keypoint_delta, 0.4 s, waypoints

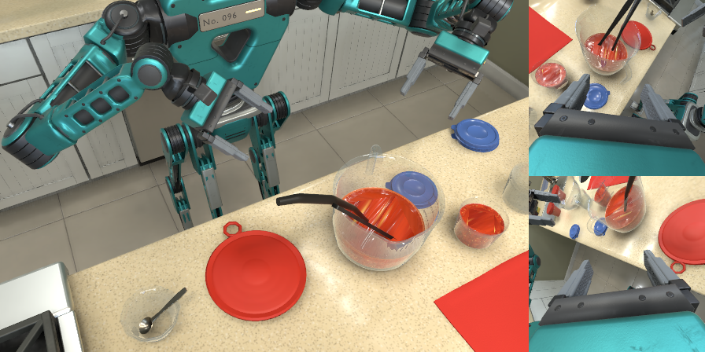R -25 561 609, 77 64 -6, -44 45 -78, 91. L 315 552 685, -51 66 -56, -80 -12 59, 91. Camera 773, 0 75 66, 100 1 0

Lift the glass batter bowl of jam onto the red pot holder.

R583505499499523438444516479 L502503447511515498522519515
